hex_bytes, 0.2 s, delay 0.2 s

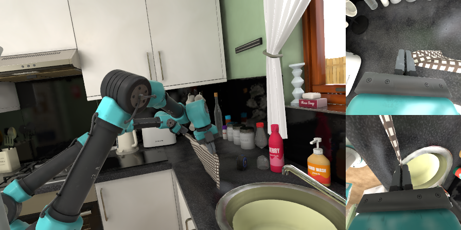R 132 308 897, 22 97 4, 96 -22 14, 3. L 37 308 1335, 68 59 43, 22 39 -89, 2. Camera 488, -2 14 99, 99 13 0

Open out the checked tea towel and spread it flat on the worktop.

7F19367A477980A800FF18FD7D68478CC932883F28
